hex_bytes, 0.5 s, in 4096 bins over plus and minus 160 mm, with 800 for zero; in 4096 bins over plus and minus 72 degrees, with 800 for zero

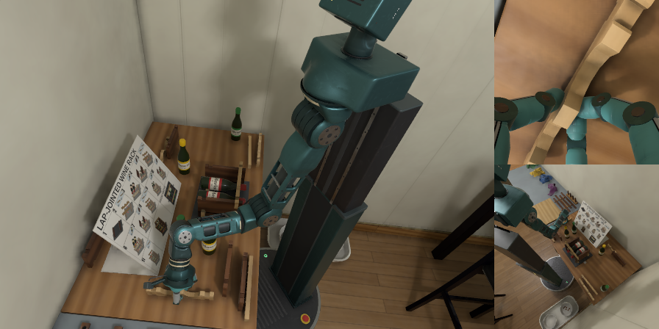R -117 1001 398, 0 100 0, 7 0 100, 7, tips 0 -21 153, 6 3 147, -6 4 148. Base. Camera 1026, 7 71 70, 100 -10 0

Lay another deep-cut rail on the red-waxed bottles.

81A8BD49F81C81386BDC180080E7DC8197F380E7E67F380D800800800
